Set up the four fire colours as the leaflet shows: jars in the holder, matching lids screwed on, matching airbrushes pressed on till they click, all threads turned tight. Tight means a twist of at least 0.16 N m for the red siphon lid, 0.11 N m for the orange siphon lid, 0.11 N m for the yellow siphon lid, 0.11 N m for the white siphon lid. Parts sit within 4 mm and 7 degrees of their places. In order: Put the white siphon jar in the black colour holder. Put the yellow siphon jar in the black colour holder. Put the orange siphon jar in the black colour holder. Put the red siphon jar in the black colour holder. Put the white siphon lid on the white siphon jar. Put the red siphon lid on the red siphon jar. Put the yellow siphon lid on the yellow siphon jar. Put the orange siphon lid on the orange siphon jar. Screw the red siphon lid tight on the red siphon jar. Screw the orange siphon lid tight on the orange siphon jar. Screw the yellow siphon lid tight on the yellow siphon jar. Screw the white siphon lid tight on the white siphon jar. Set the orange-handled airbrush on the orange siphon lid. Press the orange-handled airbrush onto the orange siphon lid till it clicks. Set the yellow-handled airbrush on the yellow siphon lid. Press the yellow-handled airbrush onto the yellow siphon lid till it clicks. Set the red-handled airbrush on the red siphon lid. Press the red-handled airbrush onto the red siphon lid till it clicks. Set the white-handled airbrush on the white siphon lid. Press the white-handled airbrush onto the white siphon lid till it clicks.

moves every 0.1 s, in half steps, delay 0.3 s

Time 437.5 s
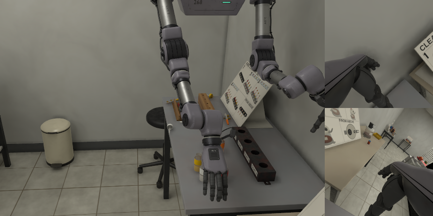C525 R557673465500600500510500401096t515488623i526605624m505606625r484606622l460602603e520581550 L663640507500600499400500505096t515512623i526395624m505394625r484394622l460398603e617598588

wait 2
R498500499498502499500
R494500494496504500500
R489500492491506500500
R486498488488508498500
R484498487485510499500
R480496482481512497500
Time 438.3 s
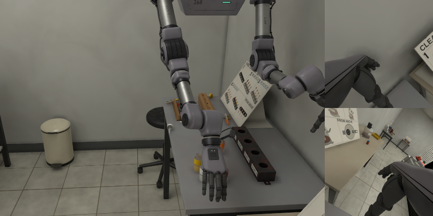C525 R556672464500600497508497400096t515488623i526605624m505606625r484606622l460602603e520581551 L663640507500600499400500505096t515512623i526395624m505394625r484394622l460398603e617598588

R479492480478512495500
R474490481474512493500
R476486482471510491500
R475482484468510487500
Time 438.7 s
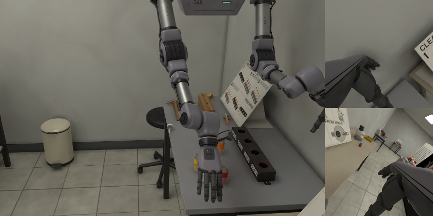C525 R552672460502599483499483401096t515488623i526605624m505606625r484606622l460602603e519584554 L663640507500600499400500505096t515512623i526395624m505394625r484394622l460398603e617598588

R475476487467508485500
R476472489467504485500
R480468496468500483500
R485466503470496479500
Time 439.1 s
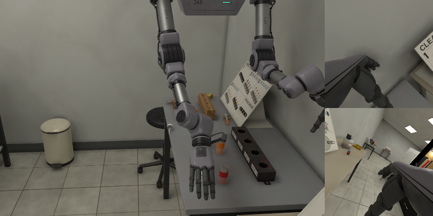C525 R547667455509592462490463408096t515488623i526605624m505606625r484606622l460602603e517589561 L663640507500600499400500505096t515512623i526395624m505394625r484394622l460398603e617598588

R487464511474492477500
R488464518477486476500e487524550
R489464528481482476500e488524555
R493466537487480477500e489522558
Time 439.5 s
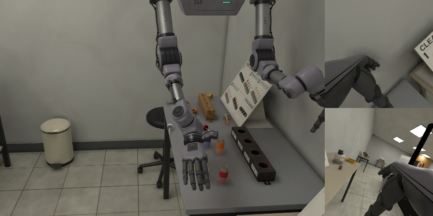C525 R545660455523580444486446417096t515488623i526605624m505606625r484606622l460602603e514595570 L663640507500600499400500505096t515512623i526395624m505394625r484394622l460398603e617598588

R490470547494480478500
R489474553502478480500
R486478560508478481500
R482484563515480485500
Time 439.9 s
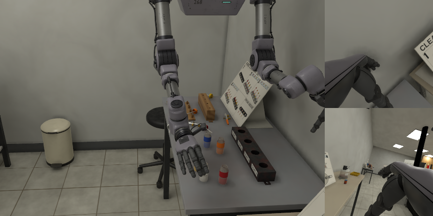C525 R543653462543569441488440421096t515488623i526605624m505606625r484606622l460602603e512599581 L663640507500600499400500505096t515512623i526395624m505394625r484394622l460398603e617598588

R476490565522484489500
R469492565527490492500
R461492568531496494500
R455492567533502497500
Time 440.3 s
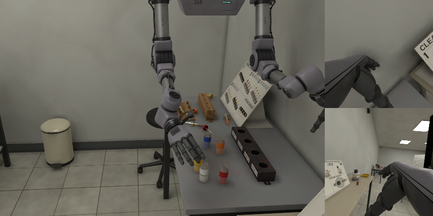C525 R540649476558568456494449414096t515488623i526605624m505606625r484606622l460602603e508602594 L663640507500600499400500505096t515512623i526395624m505394625r484394622l460398603e617598588

R451492562534510500500
R446488557533516502500
R441484555532522504500
R437480553529526505500
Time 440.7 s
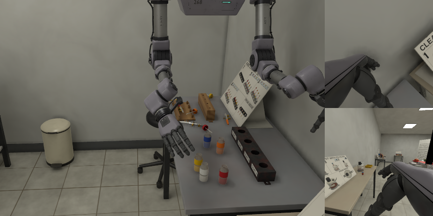C525 R531648491559576472492471405096t515488623i526605624m505606625r484606622l460602603e505603607 L663640507500600499400500505096t515512623i526395624m505394625r484394622l460398603e617598588

R438478548525530504500
R437474545522534505500
R439470542518536505500
R443470538513534505500
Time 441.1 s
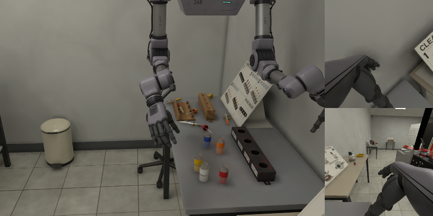C525 R517644502552582479475491404096t515488623i526605624m505606625r484606622l460602603e502602617 L663640507500600499400500505096t515512623i526395624m505394625r484394622l460398603e617598588

R445468534512534504500
R452468531507532504500
R456468526504530505500
R463472523503526504500
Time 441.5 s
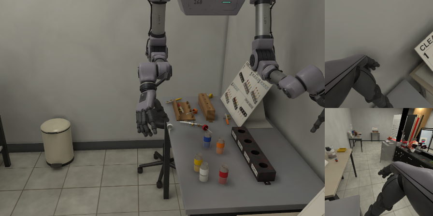C525 R504638511544587476451500413096t515488623i526605624m505606625r484606622l460602603e500601625 L663640507500600499400500505096t515512623i526395624m505394625r484394622l460398603e617598588

R470474518501522503500
R476480514499516502500
R484488509499512502500
R490492506
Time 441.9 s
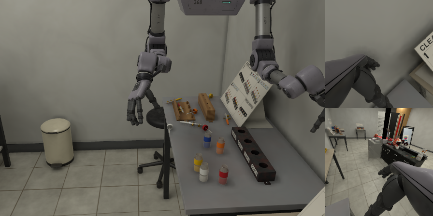C525 R496631516536588470435501424096t515488623i526605624m505606625r484606622l460602603e499599630 L663640507500600499400500505096t515512623i526395624m505394625r484394622l460398603e617598588

hold
hold
hold
L480500498
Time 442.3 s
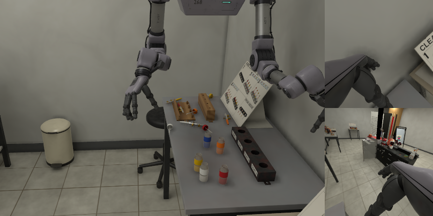C525 R493629517534588467431500428096t515488623i526605624m505606625r484606622l460602603e498599632 L663640507500600499400500505096t515512623i526395624m505394625r484394622l460398603e617598588

L459500496
L447500494
L448500495
L465500497
hold
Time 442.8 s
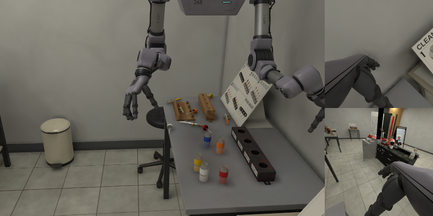C525 R493629517534588467431500428096t515488623i526605624m505606625r484606622l460602603e499599632 L658640506500600499400500505096t515512623i526395624m505394625r484394622l460398603e611598587

hold
hold
hold
B501496504
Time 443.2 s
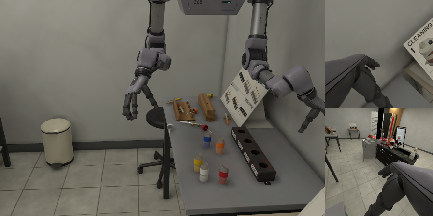C525 R493629517534588467431500428096t515488623i526605624m505606625r484606622l460602603e498599632 L652640506500600499400500505096t515512623i526395624m505394625r484394622l460398603e608597587

B503490511
B506482520
B509475528
B511468536
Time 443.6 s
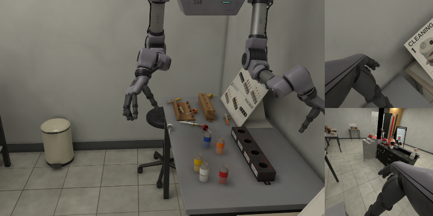C525 R493629516534588468432500427096t515488623i526605624m505606625r484606622l460602603e497599630 L652640507500600499400500504096t515512623i526395624m505394625r484394622l460398603e607597587

B513461543
B516455550
B519449557
B521445563
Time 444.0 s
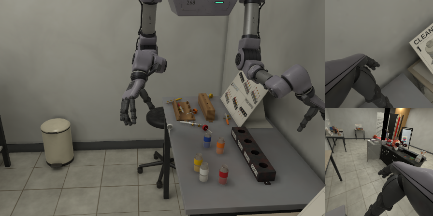C525 R492629504537588471439500421096t515488623i526605624m505606625r484606622l460602603e484599619 L651640511500600499400500494096t515512623i526395624m505394625r484394622l460398603e598597586

B522442567
B524438571
B526434575
B526433576
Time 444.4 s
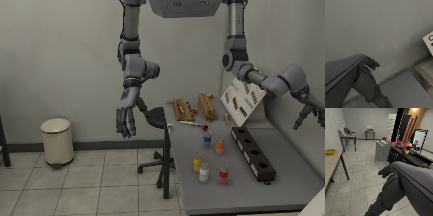C525 R493629483542588478454500411096t515488623i526605624m505606625r484606622l460602603e465599594 L648640518500600499403500476096t515512623i526395624m505394625r484394622l460398603e582597583

B526432578
B526431578
B527432577
B527432577
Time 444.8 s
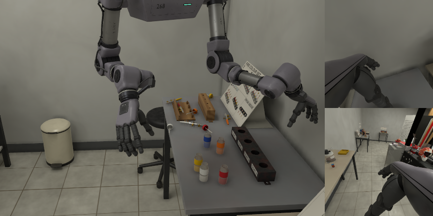C525 R499629456545588488475500403096t515488623i526605624m505606625r484606622l460602603e447599559 L642640525500600499411500455096t515512623i526395624m505394625r484394622l460398603e564597574

B525435574
B524437572
B522441567
B521445562
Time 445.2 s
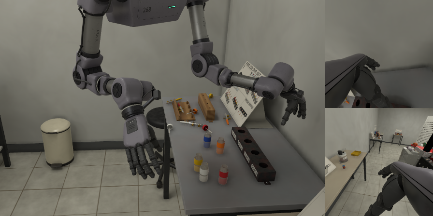C525 R511629432547588499498500400096t515488623i526605624m505606625r484606622l460602603e437599520 L635640531501600499423500436096t515512623i526395624m505394625r484394622l460398603e548597562

B519450557
B516455551
B514461544
B511468536
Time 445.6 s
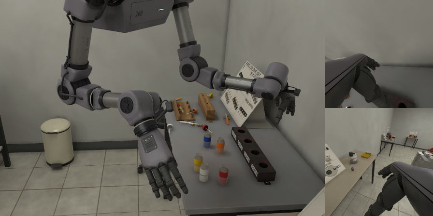C525 R525629415546588507516500401096t515488623i526605624m505606625r484606622l460602603e436599488 L628640535501600499436500423096t515512623i526395624m505394625r484394622l460398603e537597549

B509474529
B506481521
B503489513
hold
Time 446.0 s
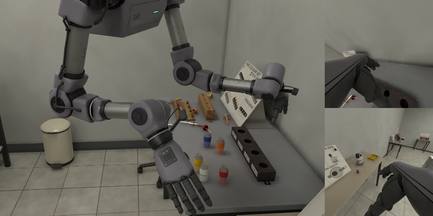C525 R534629405545588513527500404096t515488623i526605624m505606625r484606622l460602603e438599468 L624640537501600499445500417096t515512623i526395624m505394625r484394622l460398603e532597540

hold
hold
hold
hold
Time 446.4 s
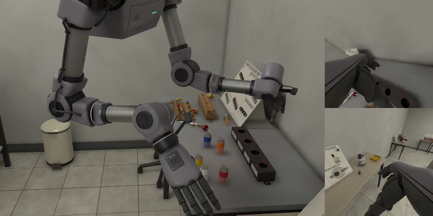C525 R536629404545588514530500404096t515488623i526605624m505606625r484606622l460602603e439599464 L623640537501600500447500415096t515512623i526395624m505394625r484394622l460398603e531597538

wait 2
Lr501513501l501503502
Lr503539494l505524506
Lr505561468l511555493
Lr504551451l512560464
Lr501525453l507537452
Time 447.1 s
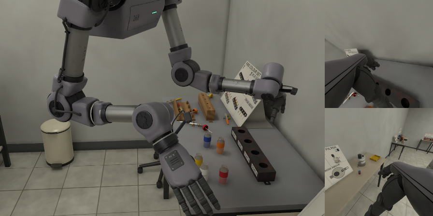C525 R536629404545588514529500404096t515488623i526605624m505606625r484606622l460602603e439599465 L623640537501600500447500415096t515512623i526395624m505394625r485410622l462405606e531597538

Ll502511466
hold
Lt500499500i500501500m500501500r500500497l500499496
L496502500501506503500t500496501i500504501m500504500l500499497
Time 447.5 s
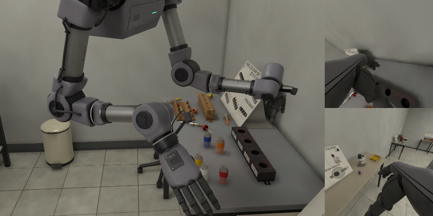C525 R536629404545588514529500404096t515488623i526605624m505606625r484606622l460602603e439599464 L623640537501600500447500415096t515512623i526395624m505394625r489460569l473463564e531597538

L492506498499512506500t500493501i499507501m500508500
L486510497498520512500t500491501i499509501m500510500
L483512498498528517500t500490500i499510500m500511500
L480512496498532520500t500489500i499510500m500511500
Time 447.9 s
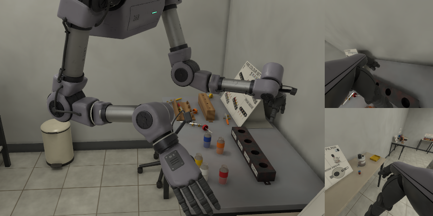C525 R536629404545588514529500404096t515488623i526605624m505606625r484606622l460602603e439599464 L622640537499600500443499418095t515508624i525399625m505398625r489460566l473463560e530598539

L478514495498534520500t500489500i499510500m500511500
L478514495497534519500t500489500i499510500m500511500
L477514497497532519500t500494500i500504500m500505500
L478514495498534520500t500495500i500503500m500504500
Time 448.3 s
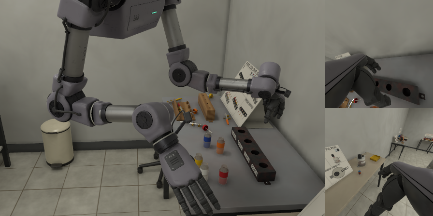C525 R536629404545588514529500404096t515488623i526605624m505606625r484606622l460602603e439599464 L618643536485599500427489432068t515495624i524412626m505412625r489460566l473463560e528599541

L478516495498534520500t500496500
L478516495497534519500t500501500i500500499m500501500
L476514494498534517500t499500500
L476514494496536516500t500491499i500505499m500505499r500500499l500500499
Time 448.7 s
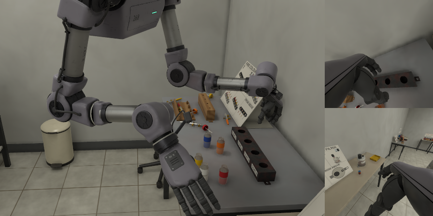C525 R536629404545588514529500404096t515488623i526605624m505606625r484606622l460602603e439599464 L612646535472596504415477452054t515488624i524418626m505418625r489460566l473463560e526600542

L476516494496536516500t500499500i500502500m500501500r500501500l500499500
L477516497497534514500r500500501l500499500
L476516494495534513500r500500501l500500501
L474514493495536513500
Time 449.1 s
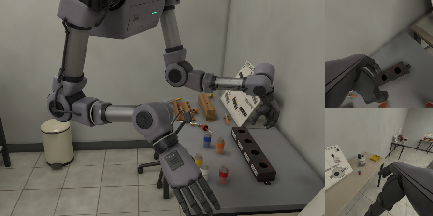C525 R536629404545588514529500404096t515488623i526605624m505606625r484606622l460602603e439599464 L607649534462592510409465476047t515483624i523421625m505422625r489460566l473462559e525600544

L476514494495536513500
L474516493493536512500
L473516495493536510500
L473516495493536510500
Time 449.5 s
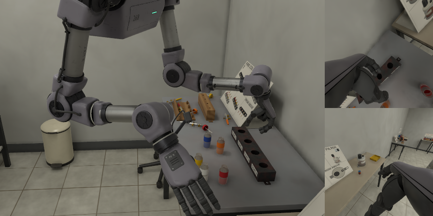C525 R536629404545588514529500404096t515488623i526605624m505606625r484606622l460602603e439599464 L602652533457588518410456501052t515487624i524420625m505420625r489460567l473462560e523601545

L475514496493536508500
L473514495492538507500
L472516494492538507500
L473516495492536507500
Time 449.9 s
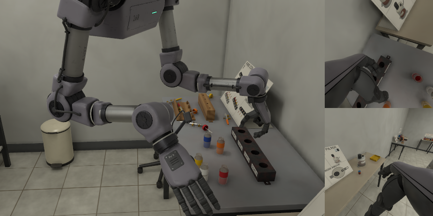C525 R536629404545588514529500404096t515488623i526605624m505606625r484606622l460602603e439599464 L596655532457587526417451527052t515487624i524420625m505420625r489460567l473462560e520602547

L472516494490536506500
L471514495490538506500
L472514494489538503500
L472514494490536501500
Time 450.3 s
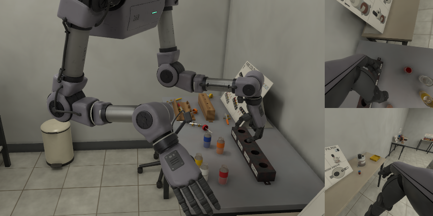C525 R536629404545588514529500404096t515488623i526605624m505606625r484606622l460602603e439599464 L590659531461587532430450551052t515487624i524420625m505420625r489460567l473462560e516602549

L471516495490536501500
L469516495488536501500
L471514495487536500500
L471514495488536498500
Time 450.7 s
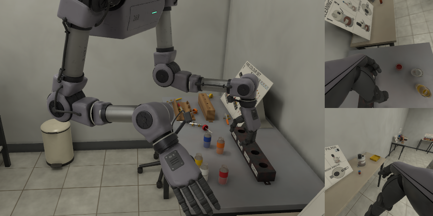C525 R536629404545588514529500404096t515488623i526605624m505606625r484606622l460602603e439599464 L584662530469588535448453572052t515487624i524420625m505420625r489460567l473462560e512603550

L471514495488536498500
L468516496486536497500
L470516497486536497500
L470516497485536494500
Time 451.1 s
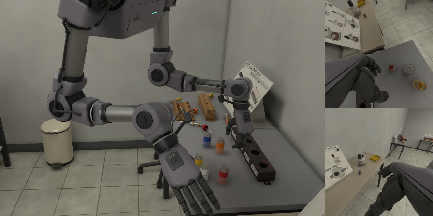C525 R536629404545588514529500404096t515488623i526605624m505606625r484606622l460602603e439599464 L578665529480592534470461587052t515487624i524420625m505420625r489460567l473462560e506603553

L470516497485536494500
L467516498486534492500
L468516496484534491500
L468516496482534490500
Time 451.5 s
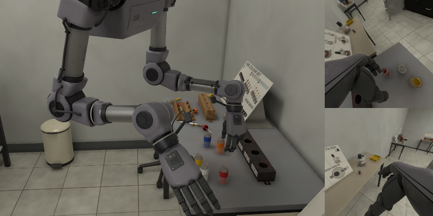C525 R536629404545588514529500404096t515488623i526605624m505606625r484606622l460602603e439599464 L572669528492596528493471596052t515487624i524420625m505420625r489460567l473462560e501603556

L469516499483534489500
L469516499483534489500
L467516498483532489500
L469516499483532486500
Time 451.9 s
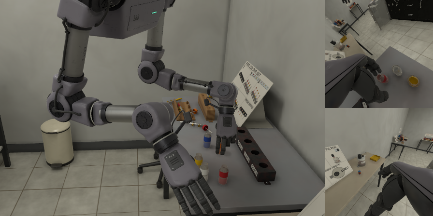C525 R536629404545588514529500404096t515488623i526605624m505606625r484606622l460602603e439599464 L566672527505598517515482597052t515487624i524420625m505420625r489460567l473462560e496602560

L467518498481530485500
L467518498482530483500
L469516499482530483500
L469516499482530483500
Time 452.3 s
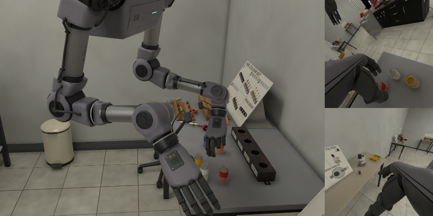C525 R536629404545588514529500404096t515488623i526605624m505606625r484606622l460602603e439599464 L560675526517599502537492593052t515487624i524420625m505420625r489460567l473462560e490601565

L468518501482530483500
L470518500481530485500
L472516501483528486500
L478514499486522488500
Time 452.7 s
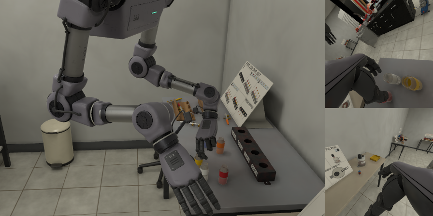C525 R536629404545588514529500404096t515488623i526605624m505606625r484606622l460602603e439599464 L554679525528595484556497583052t515487624i524420625m505420625r489460567l473462560e486600570

L482510499491516491500
L491506500494510494500
hold
hold
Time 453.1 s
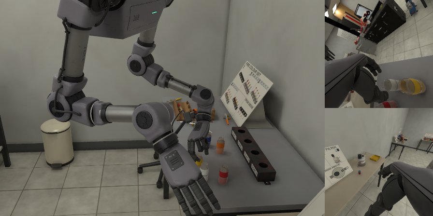C525 R536629404545588514529500404096t515488623i526605624m505606625r484606622l460602603e439599464 L549682524532590470568499573052t515487624i524420625m505420625r489460567l473462560e485599573

hold
hold
L506518497
L512536491
L516540488
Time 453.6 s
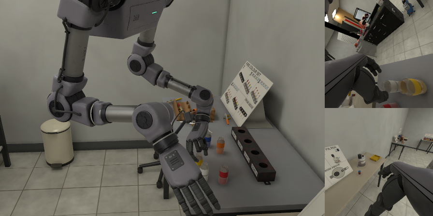C525 R536629404545588514529500404096t515488623i526605624m505606625r484606622l460602603e439599464 L549682524533589468570500572052t515487624i524420625m505420625r489460567l473462560e485599574

L513534489
L513532489
L511530488
L507516492
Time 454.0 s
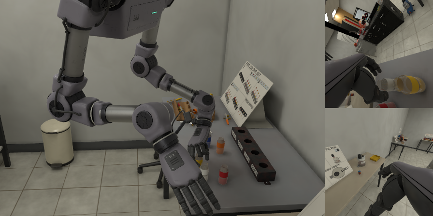C525 R536629404545588514529500404096t515488623i526605624m505606625r484606622l460602603e439599465 L551688523533589468570500572052t515487624i524420625m505420625r489460567l473462560e491601570

hold
hold
Lt500498500i500502500m500502500
Lt500494500i500505500m500505500
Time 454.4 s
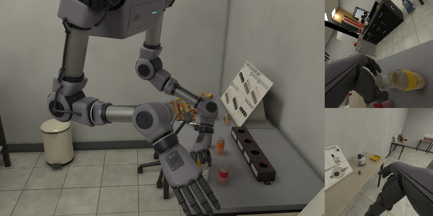C525 R536629404545588514529500404096t515488623i526605624m505606625r484606622l460602603e439599465 L553693521533589468570500572052t515487624i524420625m505420625r489460567l473462560e494602568

hold
Lt500495500i500504500m500505500
Lt500496500i500504500m500505500
Lt500496500i500504500m500505500
Lt500496500i500504500m500505500
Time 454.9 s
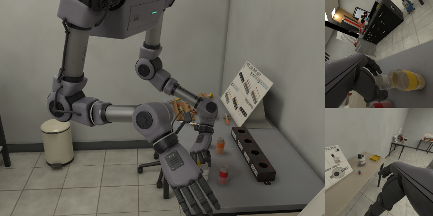C525 R536629404545588514529500404096t515488623i526605624m505606625r484606622l460602603e439599464 L553693521533589469570500572043t515482624i523424625m505424625r489460567l473462560e494602568

Lt500496500i500504500m500505500
Lt500496500i500504500m500505500
Lt500501500m500501500
Lt500499499i500499500m500501499r500500499
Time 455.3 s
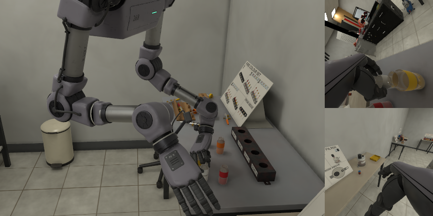C525 R536629404545588514529500404096t515488623i526605624m505606625r484606622l460602603e439599464 L553693521533589469570500572033t515478624i523429625m505430625r489460567l473462560e494602568

Lt500494499i500501500m500503499l500500499
Lt501488498i500502500m500505499r500500497l500500497
Lt501487498i500505499m500506498r500500497
Lt501489498r500500497
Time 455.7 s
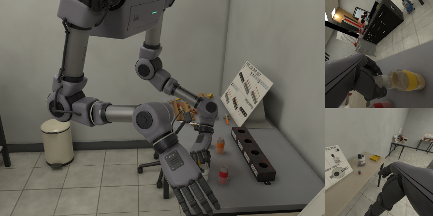C525 R536629404545588514529500404096t515488623i526605624m505606625r484606622l460602603e439599464 L553693521533589469570500572032t515478624i523430625m505432625r489460566l473462560e494602568

Li500506499m500508498r500500497l500500498
Lt501489498m500507498r500500497l500500498
Lr500500497l500500498
Lr500500497l500500498
